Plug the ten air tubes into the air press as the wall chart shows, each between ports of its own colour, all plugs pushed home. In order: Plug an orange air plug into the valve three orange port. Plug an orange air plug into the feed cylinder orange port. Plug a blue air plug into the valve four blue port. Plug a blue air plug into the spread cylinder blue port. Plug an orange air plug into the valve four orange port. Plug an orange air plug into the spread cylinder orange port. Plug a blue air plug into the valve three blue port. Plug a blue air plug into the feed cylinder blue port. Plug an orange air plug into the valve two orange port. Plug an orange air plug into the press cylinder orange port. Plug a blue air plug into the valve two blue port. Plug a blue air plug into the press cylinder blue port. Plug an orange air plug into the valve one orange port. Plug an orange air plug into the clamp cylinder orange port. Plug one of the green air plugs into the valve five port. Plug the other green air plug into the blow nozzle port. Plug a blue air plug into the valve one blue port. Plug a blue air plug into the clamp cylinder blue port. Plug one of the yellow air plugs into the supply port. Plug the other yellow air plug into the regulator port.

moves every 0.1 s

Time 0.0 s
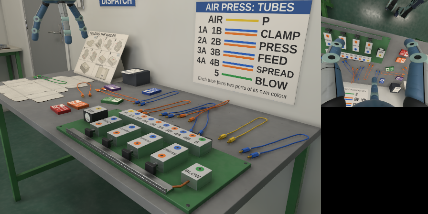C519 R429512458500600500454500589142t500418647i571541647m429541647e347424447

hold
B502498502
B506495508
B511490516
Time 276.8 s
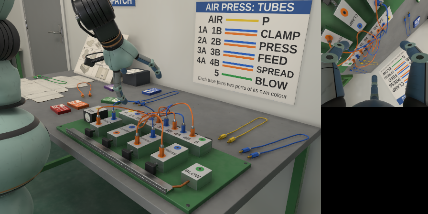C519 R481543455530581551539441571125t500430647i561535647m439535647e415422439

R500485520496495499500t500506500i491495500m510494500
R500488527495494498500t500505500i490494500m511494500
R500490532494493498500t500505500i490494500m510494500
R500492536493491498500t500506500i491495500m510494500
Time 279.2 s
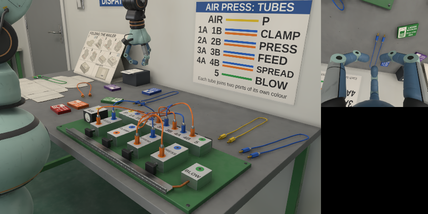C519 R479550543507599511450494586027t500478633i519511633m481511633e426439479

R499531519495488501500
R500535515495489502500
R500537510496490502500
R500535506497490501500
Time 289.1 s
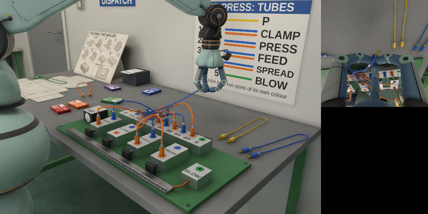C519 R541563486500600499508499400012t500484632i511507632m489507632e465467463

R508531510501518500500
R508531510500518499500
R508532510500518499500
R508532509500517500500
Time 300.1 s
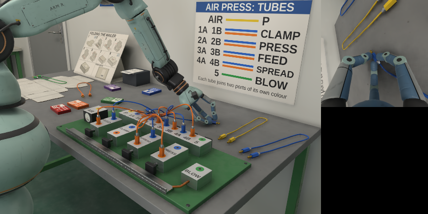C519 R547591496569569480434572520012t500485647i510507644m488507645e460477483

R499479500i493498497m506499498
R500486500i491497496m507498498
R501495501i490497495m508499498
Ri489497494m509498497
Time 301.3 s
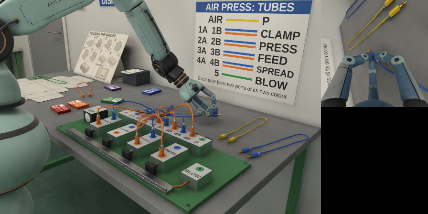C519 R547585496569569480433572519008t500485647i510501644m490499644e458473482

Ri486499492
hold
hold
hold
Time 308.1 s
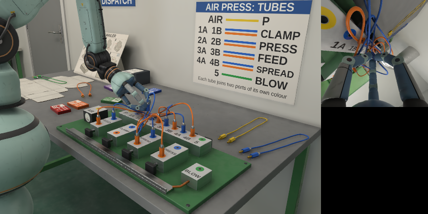C519 R486573480571554456556418489007t500485647i509503644m490500645e431454494

R500507500
R501505500
R501503499
R503502498
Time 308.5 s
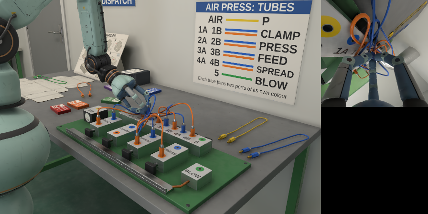C519 R487575480572554456556418489007t500485647i509503644m490500645e432456495

R506501496
R507500494
R507500495
R505501497
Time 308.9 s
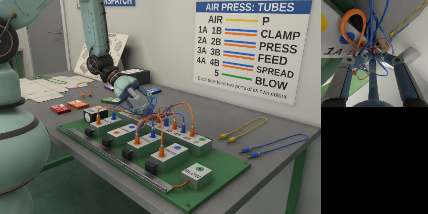C519 R489575478571554456556418489007t500485647i509503644m490500645e434456493

R503501498
R501502499
R500504500
R500505500502500503500
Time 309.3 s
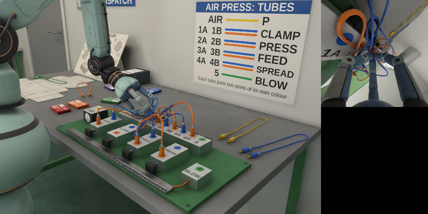C519 R490576478571554456556418489007t500485647i509504644m490500645e435457493

R501503500505500509500
R501502499508500513500
R501502498509500514500
R501502499507500512500
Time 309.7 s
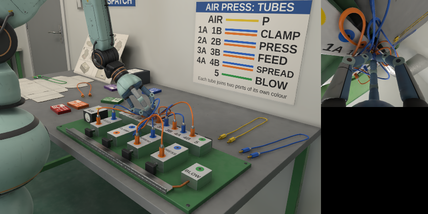C519 R490577478562569462568429481009t500485647i508508644m489503646e435450486

R500503501
R500503501
hold
hold
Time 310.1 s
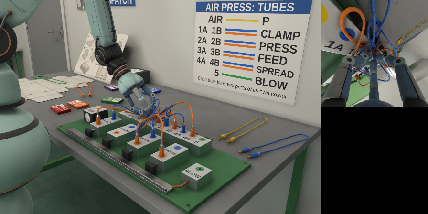C519 R490577478558573464571433480009t500485647i508508644m489503646e435448484

R500502500497500495500
R499502501493500489500
R499501501492500486500
R500500501492500487500
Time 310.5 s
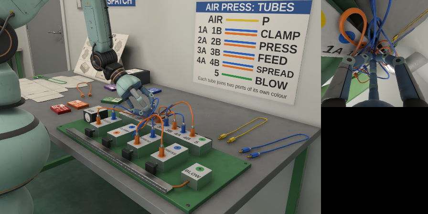C519 R490577478567561458561422485008t500485647i509506644m490501645e435454490

R500494501495500492500
R500489500
R500492499499499499500
hold
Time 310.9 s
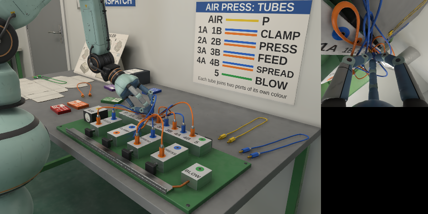C519 R490573478572554456556418489008t500485647i509505644m490500645e434454492

hold
R499501502499501500500
R498503503498501501500
R499504502498500501500
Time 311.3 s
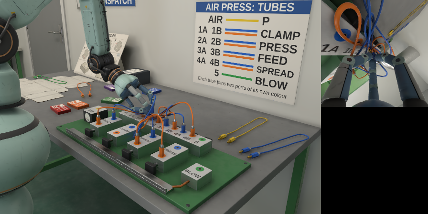C519 R489574478571554455556418490008t500485647i509505644m490500645e434455493

R500505500
R500505499
R500505500
R500505500
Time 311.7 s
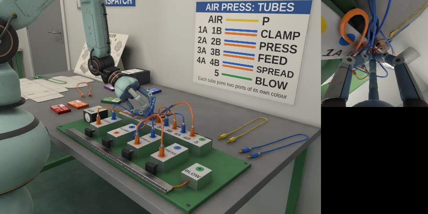C519 R489576478571554454557418491007t500485647i509505644m490500645e434457494

R501504500501500501500
R501503500503500506500
R500502499506500511500
R501502499509500513500
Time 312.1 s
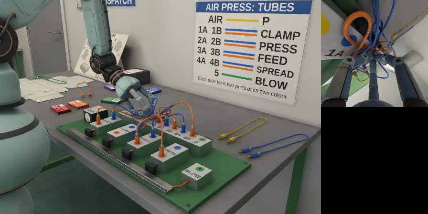C519 R489577478566561457563423488008t500485647i508507644m489502645e435454491

R501502499509500513500
R500502499505500508500
R499502500502500503500
hold
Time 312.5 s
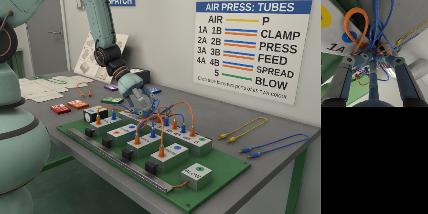C519 R490577479559572463571432482009t500485647i508508644m489502646e435449485

hold
hold
hold
hold
hold
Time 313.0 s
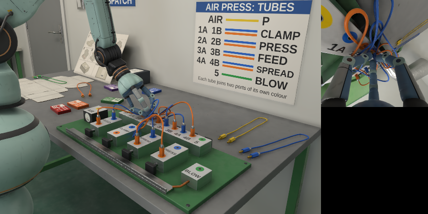C519 R489577479559572463571432482008t500485647i508508644m489502646e435449485

R499504500
R499507500
hold
hold
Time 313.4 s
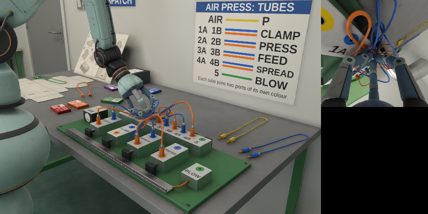C519 R489578479559572463571432482009t500486646i507509644m489502646e435450486

hold
R500501500t500493500i511502503m493509501
R500499500t500492500i513502504m492510501
R500498500t500492500i515502504m491511501
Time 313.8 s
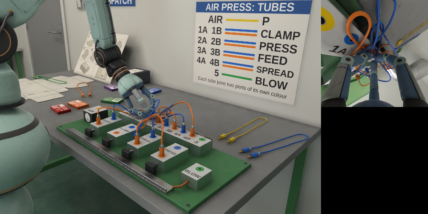C519 R489578479559572463571432482017t500483646i513509645m486507646e435450486

R500498499500500501500t500493501m494505501
R500496499502500503500i501500500m499500500
R501494498503500505500i497499499m502498500
R502493498504500507500i496499499
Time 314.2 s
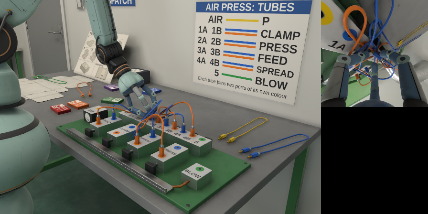C519 R489576478556575465574436480029t500477646i520511647m481511647e434447483

R502493499504500507500t500500501i497499499
hold
R501498500501500501500t500502500m500499500
Rt500503500i499500500
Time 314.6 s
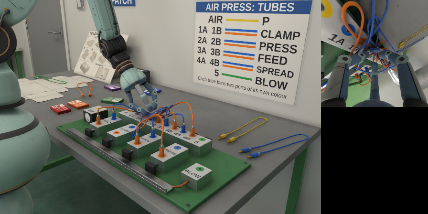C519 R490574478551580468578441478026t500477647i518510646m483510647e434444479

R500500500
Rt500502500
hold
Rt500505500i493496501m507496501
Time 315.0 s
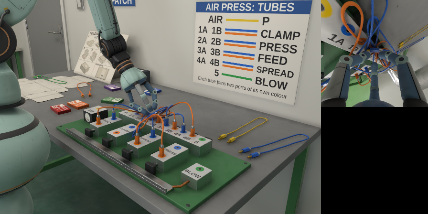C519 R490574478551580468578442478024t500480647i517510647m483510647e434444479

Ri485492492m515492492
Ri485492492m515492492
Ri485492491m515492491
Ri487492490m513492490
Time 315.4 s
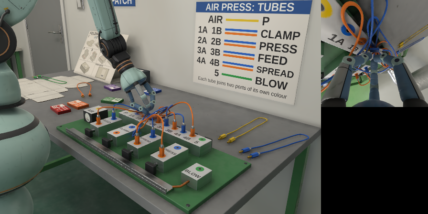C519 R490574478551580468578441478002t500485647i506502641m494502641e434444479

Ri486493490m514493490
Ri486494489m514494489
Ri485496489m515496489
hold
Ri485497489
Rm516497489
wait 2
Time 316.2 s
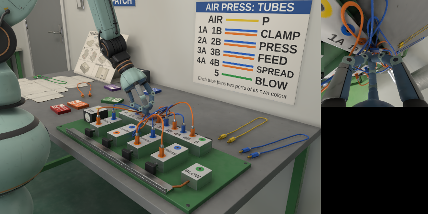C519 R490574478551580468578441478003t500484647i505497639m495496639e434444479

R496492501501499499500t500489500i520515508m482517508
R493483503502498498500t500484499i526518508m476520508
R492477504504497498500t500483499i524517507m476518507
R493477504505494499500i514511503m485510503
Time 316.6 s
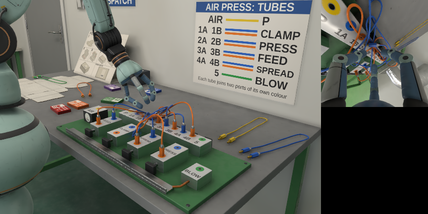C519 R487567480554580474578441479045t500469646i527513646m474514646e428438475

R496482502507490502500
R498487501509488504500i501503500m498502500
R500489500510487505500
R500490500510486506500
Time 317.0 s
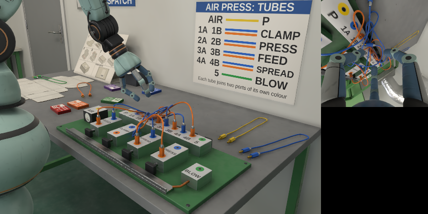C519 R486561481552585495584448486052t500466646i529516646m471517647e422430465

R500492502508486507500
R500493504507486507500
R500495505505485508500
R500497507503484509500
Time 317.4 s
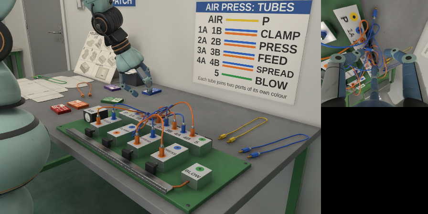C519 R486558483541590513591458502052t500466646i529517646m471517647e420427457

R501497509502484509500
R500498508500485509500
R500499507498485508500
R500500507497484508500
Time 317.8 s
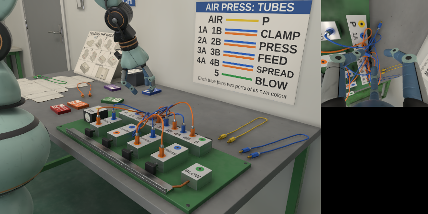C519 R485558487525595520592470524052t500466646i529517646m471517647e422427456

R500500507496484508500
R501500507495485507500
R501500508493485506500
R500500508493485506500
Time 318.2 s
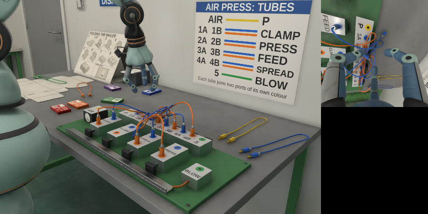C519 R485558490511598516586483548052t500466646i529517646m471517647e426430458

R499500508492486506500
R500501508491486505500
R500501509491485504500
R500501508491487504500
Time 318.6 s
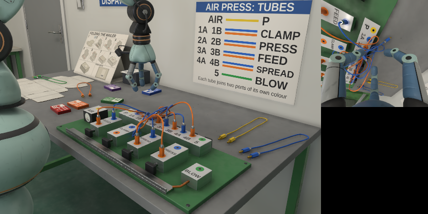C519 R484558493501600503574497567052t500466646i529517646m471517647e429433462

R500501505494492502500
hold
hold
R497510500504500497500
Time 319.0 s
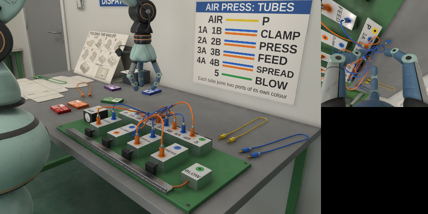C519 R484559494501600501571499571052t500466646i529517646m471517647e431434464

R494521500507500494500
R493526500509501492500
R494526499509501491500
R496523498506500493500
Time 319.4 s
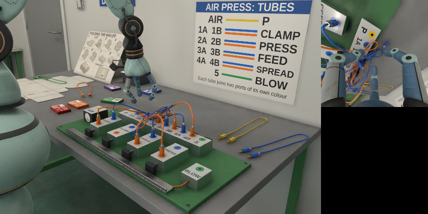C519 R482570494512598513570482569052t500466646i529517646m471517647e432435465

R498520499503500496500
R499516500
R499513499
R500511499
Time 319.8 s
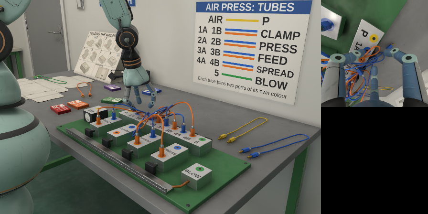C519 R482577493514598514570480569052t500466646i529517646m471517647e436438467

R501509500
R503505503
R504502506
R506500507
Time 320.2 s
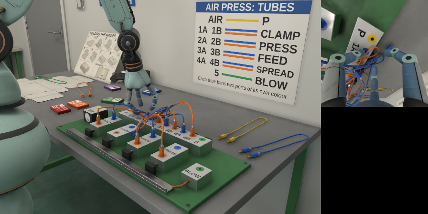C519 R483579495514598514570480569052t500466646i529517646m471517647e438441468

R506499507
R506500506
R507500506
R506500506
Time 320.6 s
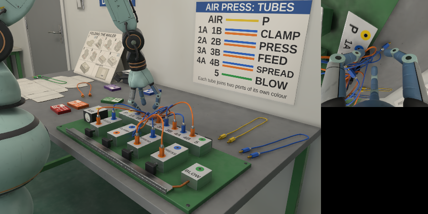C519 R486579498514598514570480569052t500466646i529517646m471517647e439442469

R505500506
R503498504
R502495501
R501490500
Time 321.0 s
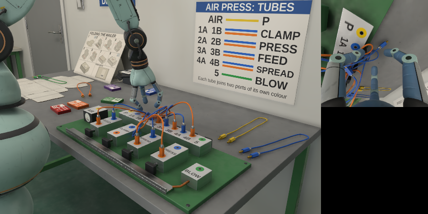C519 R487577499514598514570480569052t500466646i529517646m471517647e439442470

R500484500
R500471500
R500463500
R500474500
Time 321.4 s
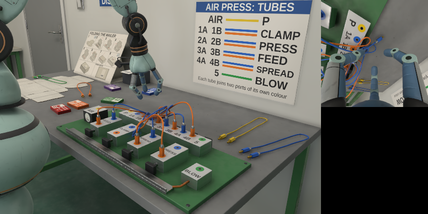C519 R487564499515598515570479569052t500466646i529517646m471517647e432435465

hold
R501500501
hold
R499499500t500505500i495497500m505497500
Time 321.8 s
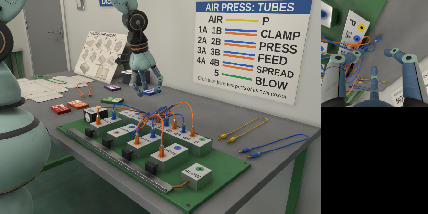C519 R487564499514598514570480569052t500466646i529517646m471517647e431435465

R499492500501504501500t500511500i490494500m510494500
R500486500502509502500t500511500i490494500m510494500
R501486500503513502500t500503500i496498499m504498499
R501489501503516503500t500511496i486492494m515492494
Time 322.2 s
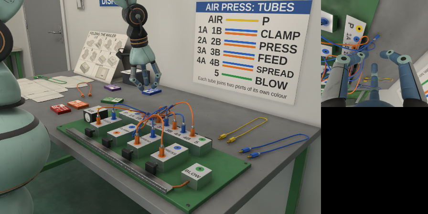C519 R487559499514598516580480557032t500475646i520511646m480512646e428432463

R500491502503517504500t500503499i495498498m505497498
R500492502504517504500t500512495i485492493m515491493
R501493503504517505500t500498502i504503503m495503503
R501493504503517505500t500503499i496498499m504498499
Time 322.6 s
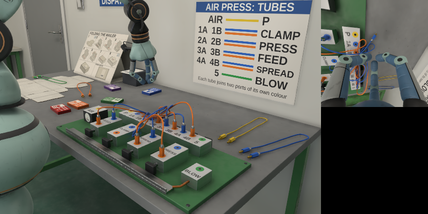C519 R487555501511598517593483532013t500483644i512507643m488507643e427431462

R501495506503517504500t500494504i509505505m491505505
R501497507503517504500
R501501506503517505500t500496502i506503503
R501503506503517505500m497502501
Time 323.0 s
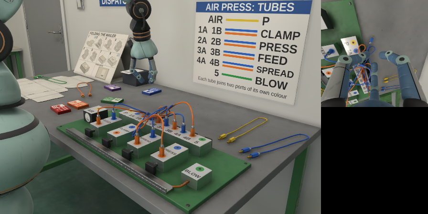C519 R488554503509598519599489506026t500479647i518510646m482510647e427432462

R501505505503517504500
R500506504503517504500
R500506503503517505500
R501506502502517505500
